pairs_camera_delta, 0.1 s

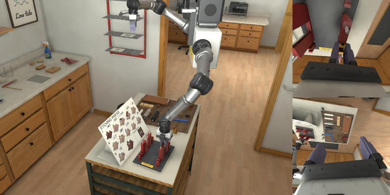R -100 -547 1921, -1 86 50, 5 -50 86, 94. L 116 296 1606, 0 86 51, 90 22 -37, 16. Base. Camera 1195, 1 -86 -50

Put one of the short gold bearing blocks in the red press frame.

R: position x=+0 y=+0 z=+0 | L: position x=+0 y=+15 z=+9 rotation rx=-0.1 ry=+0.0 rz=+0.0 grip=-15 | base forward=+0 left=+0 turn_left=+0.0
